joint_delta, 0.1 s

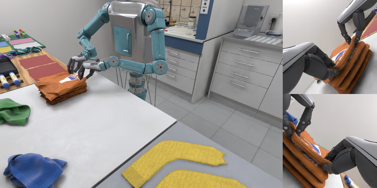R joints 49 37 -85 113 -34 -61 90, 510 -67 908, 63 16 -76, 73 22 65, 2, tips 14 34 125, 22 52 126, 4 51 127. L joints 16 27 -39 114 -2 -32 27, 499 59 907, 55 -28 -79, -65 44 -62, 3, tips 18 -33 125, 21 -51 126, 4 -51 126. Torso joints 329. Base. Camera 846 968 1364, -57 -62 -54, -73 68 0

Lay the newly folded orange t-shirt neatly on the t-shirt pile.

R502501501503504500498498t502516495i499490496m500491496 L503502499503503496500497t499481494i498511495m500504497 B500500500
